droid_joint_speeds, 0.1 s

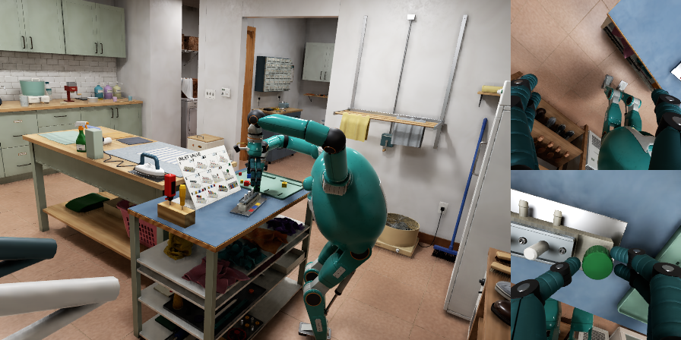R joints 97 62 -66 116 89 -90 159, 454 -140 914, 6 1 -100, 10 -99 0, 36, tips 0 -27 146, 12 24 146, -12 29 146. L joints 22 136 7 91 -45 95 -58, 398 425 1156, 0 0 -100, 35 -94 1, 126, tips 0 75 145, 12 -74 147, -12 -74 147. Torso joints 426. Base. Camera 197 1747 1597, 14 -95 -29, -98 -16 7

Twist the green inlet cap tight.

[0.00, 0.00, 0.00, 0.00, 0.00, 0.00, 0.00, 0.69, 0.000, 0.000, 0.000, 0.000, 0.000, 0.000, 0.000, -0.014, 0.000, 0.00, 0.00, 0.00, 0.00, 0.00, 0.00, 0.00, 0.00, 0.000, 0.000, 0.000, 0.000, 0.000, 0.000, 0.000, 0.000, 0.000, 0.000, 0.000, 0.000, 0.00]
